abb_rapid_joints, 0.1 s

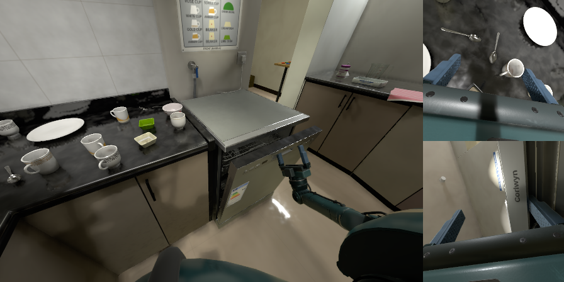R joints 18 46 -44 49 55 85 107, 503 -481 808, 69 7 72, 70 18 -69, 110. L joints 89 80 -61 118 59 -102 80, 447 461 1043, 52 45 -72, 75 -64 15, 110. Torso joints 284. Base. Head -14 37. Camera 114 -21 1226, 78 -19 -60, -24 -97 0
T_ROB_R: MoveAbsJ [18.4,46.3,-44.0,48.9,55.4,85.3,107.1], vmax, fine, tool0;
T_ROB_R: g_MoveTo 110.0;
T_ROB_L: MoveAbsJ [88.5,80.1,-61.0,118.3,59.3,-101.9,79.6], vmax, fine, tool0;
T_ROB_L: g_MoveTo 110.0;
Set_torso [283.6];
Set_base [0.0,0.0,0.0];
Set_head [-14.0,36.9];

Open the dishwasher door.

T_ROB_R: MoveAbsJ [14.2,48.9,-43.9,48.4,54.0,91.2,109.4], vmax, fine, tool0;
T_ROB_L: MoveAbsJ [88.6,80.1,-60.9,118.4,59.3,-102.0,79.6], vmax, fine, tool0;
Set_base [0.1,0.0,0.0];
Set_head [-13.9,36.9];
